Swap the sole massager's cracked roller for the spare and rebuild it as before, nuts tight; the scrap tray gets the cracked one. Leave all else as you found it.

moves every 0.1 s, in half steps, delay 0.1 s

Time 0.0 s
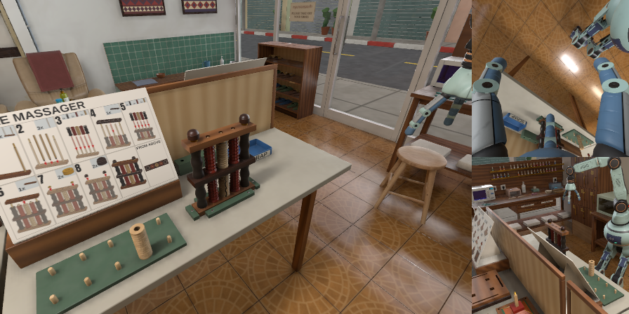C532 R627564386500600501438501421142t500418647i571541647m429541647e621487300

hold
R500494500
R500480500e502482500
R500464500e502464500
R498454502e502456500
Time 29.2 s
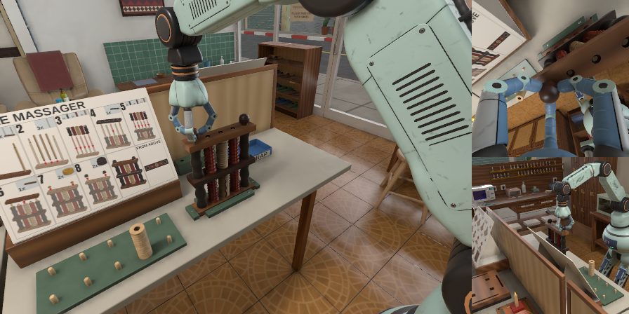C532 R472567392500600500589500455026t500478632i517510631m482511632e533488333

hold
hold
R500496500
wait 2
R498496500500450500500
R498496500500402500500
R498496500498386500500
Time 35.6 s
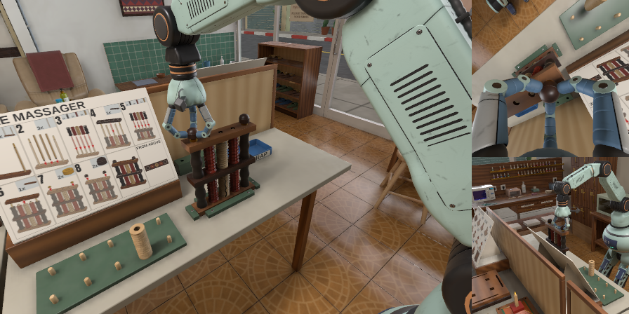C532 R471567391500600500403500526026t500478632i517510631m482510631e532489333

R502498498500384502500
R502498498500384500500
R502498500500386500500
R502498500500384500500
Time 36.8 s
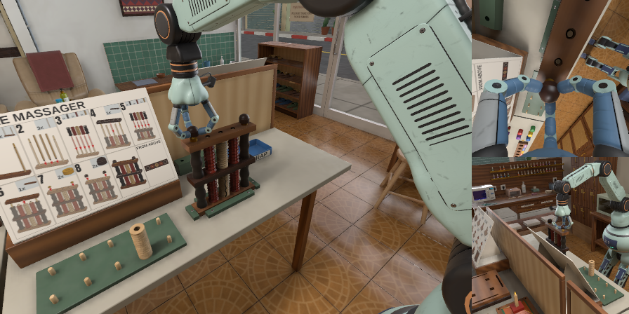C532 R471566391500600500548500412026t500478632i518510631m482510631e533488332

hold
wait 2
R500502500
hold
hold
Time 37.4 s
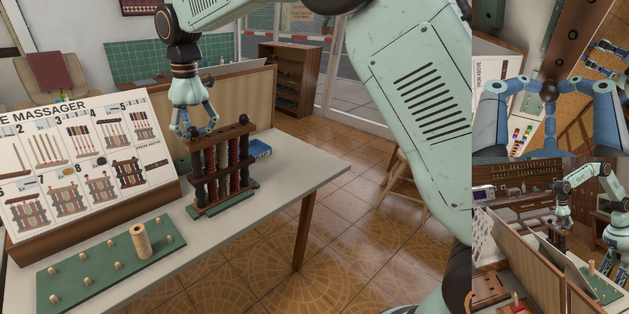C532 R472566391500600501549501413026t500478632i518510631m482510631e533488332

Rt500507496i493495496m509495496
hold
hold
R500486500
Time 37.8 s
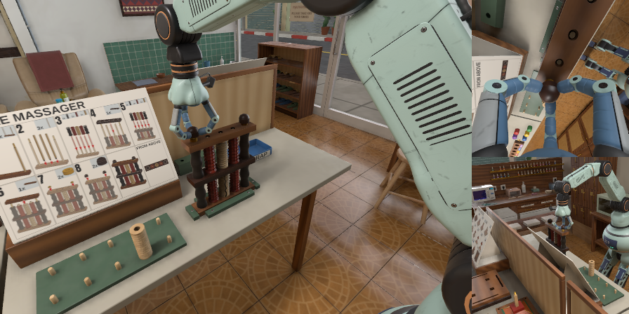C532 R472566391500600501549501413026t500478632i518510631m483510632e533488332

R500474498500502500500
R504470489500516500500
R508476474500534500500
R519500449500558500500
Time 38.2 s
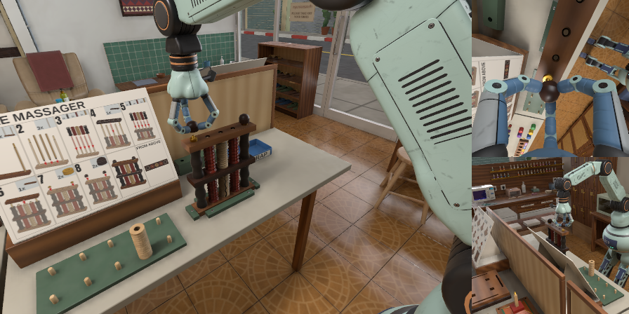C532 R472561389500600501537501407026t500478632i518510631m483510632e535485330

R527530425500576498500
R529552411500588498500
R523568408500588500500
R508582422500578500500
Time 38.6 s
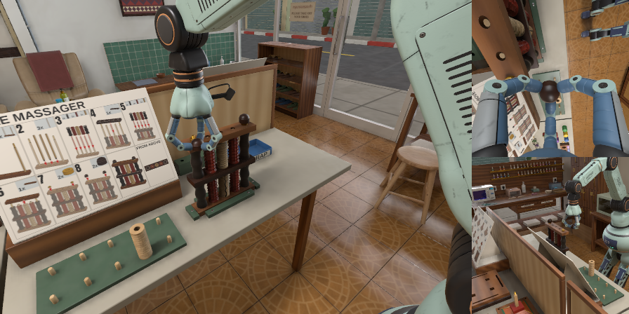C532 R477569373500600501485501401026t500478632i518510631m483510632e540479322

R495592440498568500500
R490604461498560500500
R493610479500560500500m508494495
R496618488500576500500
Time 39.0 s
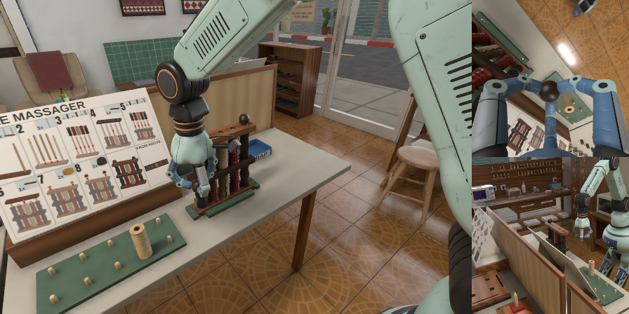C532 R476593361500600500435500424026t500478632i518510631m483510632e535481322

R497618492500590500500
R499616494500590500500
R500606498500576500500
R500584500500548500500
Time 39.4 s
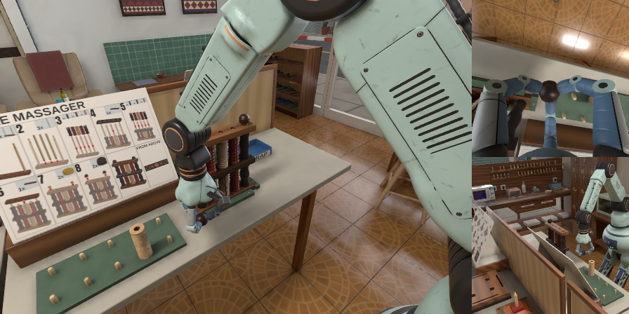C532 R476615360501600500404500471026t500478632i518510631m483510632e527489327

R502558500
R502528500502504502500
R500508500
hold
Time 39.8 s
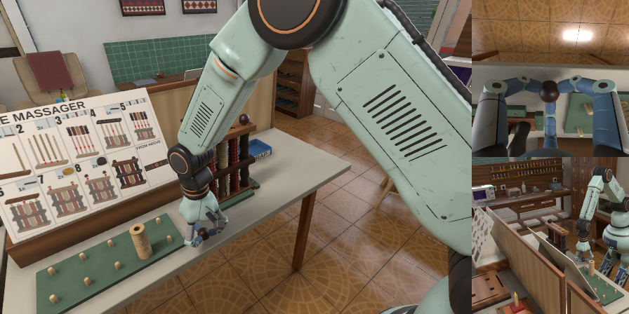C532 R476626360500600500401500486026t500478632i518510631m483510632e521496331

R500500500
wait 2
R502512500
R502526500
R502526500i493496496m507493494
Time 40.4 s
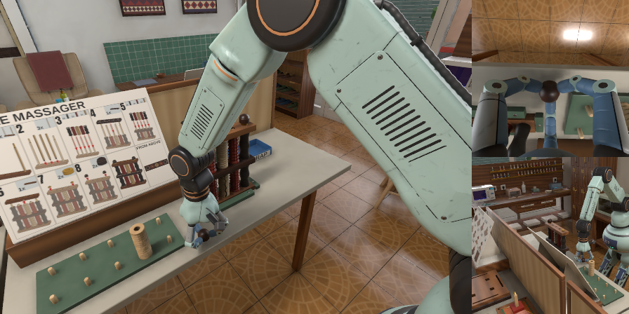C532 R476629360500600500401500485026t500478632i518510631m483510632e520497332

R500518500t500505497i494497498m506495496
R500510500t500502499i498499499m502498499
R500504500t500499500i501500500m499501500
Rt500497500i503501500m497502500
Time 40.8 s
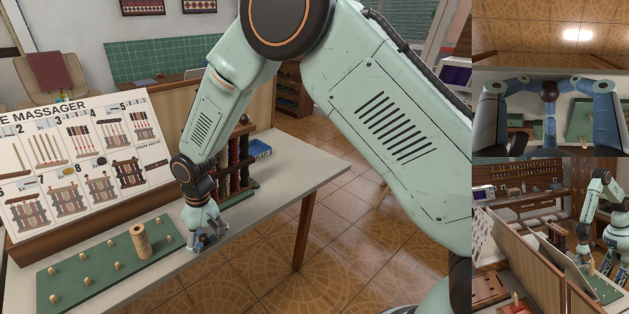C532 R476631360500600500401500485027t500478632i518510632m482510632e519499333

Rt500496500i504502500m497502500
hold
Rm497502500
Ri501501500
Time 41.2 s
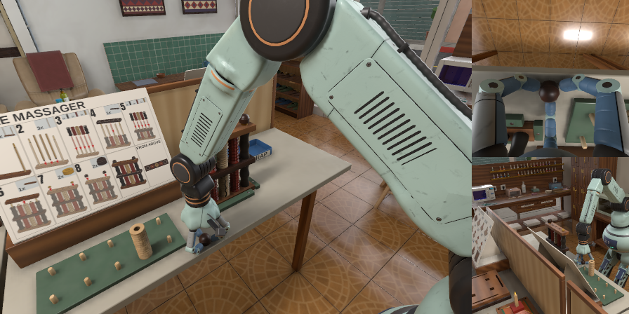C532 R476631360500600500401500485034t500474632i522512632m479512632e519499333

hold
Rt500500501i501501501
Ri501501501
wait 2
R500476500
R500450500498506500500
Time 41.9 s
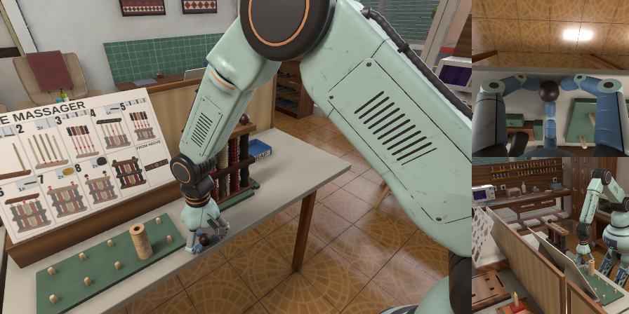C532 R476631360500600500401500485037t500473633i523513633m477514632e520498332

R500426502500538500500
R501412504500574498500
R503402506500594498500
R507404507500600498500
